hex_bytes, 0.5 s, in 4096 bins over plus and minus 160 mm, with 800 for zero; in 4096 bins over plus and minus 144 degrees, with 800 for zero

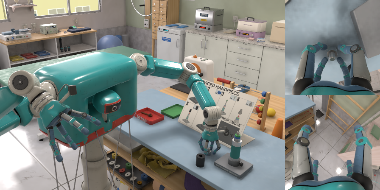R -173 423 684, 71 64 -29, -59 31 -74, 126, tips 0 -73 123, 72 0 123, 0 72 123, -72 0 123. L 341 847 1262, 1 100 -1, 83 -1 -55, 41, tips 0 27 123, 27 0 123, 0 -28 123, -26 0 123. Base. Camera 869, 0 39 92, 100 0 0

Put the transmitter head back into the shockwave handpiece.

8008008008008008000008008008008008008008008008008008008008027FA843800800800B1280081280D82180080F8007EA80E7E180080E800800800
